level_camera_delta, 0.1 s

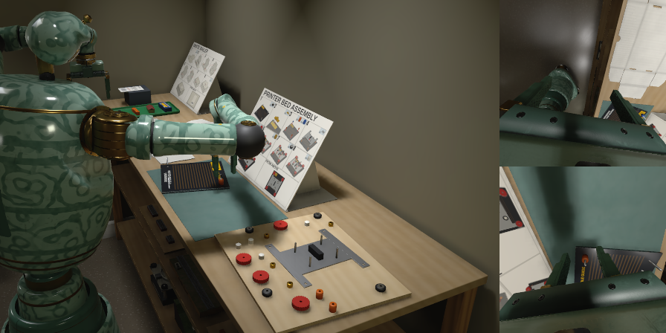R -75 650 1409, 0 100 1, -88 0 -47, 50. L -562 481 1671, 0 100 0, 94 0 34, 110. Base. Camera 720, 0 41 91, 100 -1 0

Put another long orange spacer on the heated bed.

R522499450499500500500 L500500500500500500500 B500500500
